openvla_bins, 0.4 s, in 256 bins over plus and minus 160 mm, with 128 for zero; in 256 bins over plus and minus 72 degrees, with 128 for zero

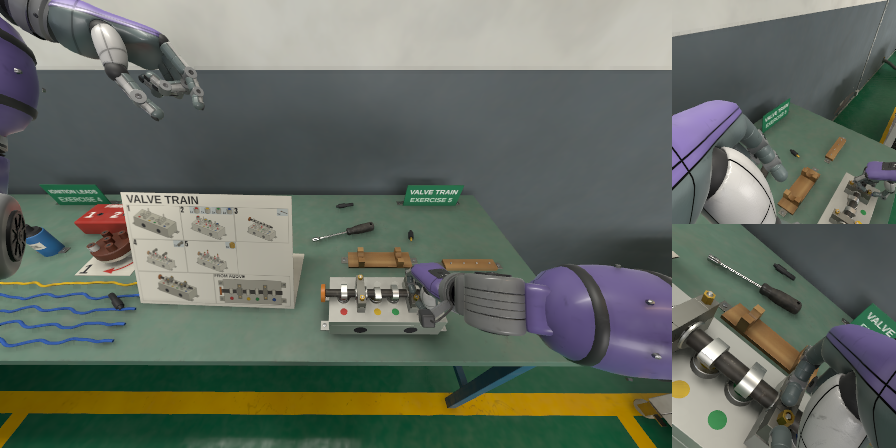R 181 169 507, 0 71 70, -12 -70 71, 9, tips 18 29 107, 20 63 108, 6 44 66, -10 42 58. L -224 -168 314, 49 84 22, -64 52 -57, 25, tips 15 -19 125, 15 -75 125, 6 -43 74, -10 -40 66. Base. Head 0 42. Camera 576, 0 -74 -67

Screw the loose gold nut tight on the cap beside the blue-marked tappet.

127 128 128 127 84 88 25 128 128 128 128 127 128 128 128 132 128 127 131 128 128 128 128 128 128 66 128 128 128 128 128 128 128 128 128 128 128 128 128 128 128 128 128
